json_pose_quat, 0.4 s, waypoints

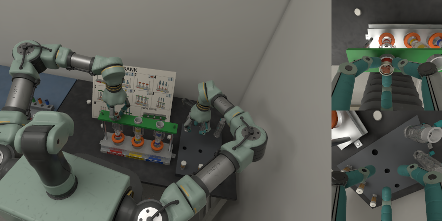R 567 -253 163, 0 1 -100, 64 -77 0, 44, tips 0 -30 146, 26 15 146, -26 15 146. L 439 82 245, 0 0 -100, 64 -77 0, 23, tips 0 19 146, 17 -9 146, -17 -10 146. Base. Camera -136 -253 1008, 66 14 -74, 32 -94 10
{"right": {"position": [0.567, -0.253, 0.163], "rotation": [0.004, -0.941, -0.340, -0.003], "gripper": 0.044, "thumb": [0.000, -0.030, 0.146], "index": [0.026, 0.015, 0.146], "middle": [-0.026, 0.015, 0.146]}, "left": {"position": [0.439, 0.082, 0.245], "rotation": [0.000, 0.940, 0.342, 0.000], "gripper": 0.023, "thumb": [0.000, 0.019, 0.146], "index": [0.017, -0.009, 0.146], "middle": [-0.017, -0.010, 0.146]}, "base": [0.000, 0.000, 0.000]}

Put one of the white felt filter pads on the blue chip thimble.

{"right": {"position": [0.585, -0.176, 0.155], "rotation": [0.003, -0.940, -0.340, -0.003], "gripper": 0.043, "index": [0.025, 0.015, 0.146]}, "left": {"position": [0.440, 0.087, 0.269], "rotation": [0.000, 0.937, 0.348, -0.001], "gripper": 0.040, "thumb": [0.000, 0.029, 0.146], "index": [0.025, -0.014, 0.146], "middle": [-0.025, -0.014, 0.146]}}
